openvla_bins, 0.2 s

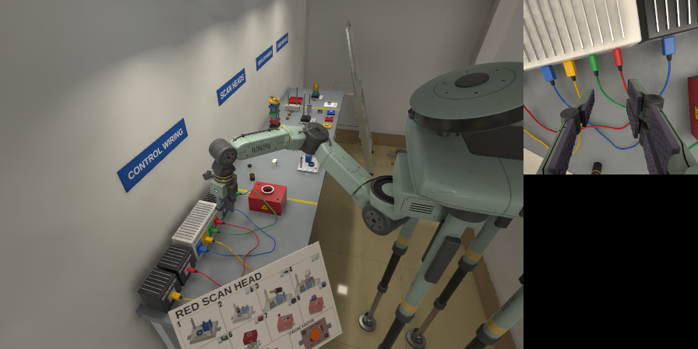R -134 129 980, -6 81 59, 52 -48 71, 40. Base. Camera 1672, -5 -79 -61

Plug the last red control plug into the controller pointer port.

131 112 96 113 164 158 85 128 128 128
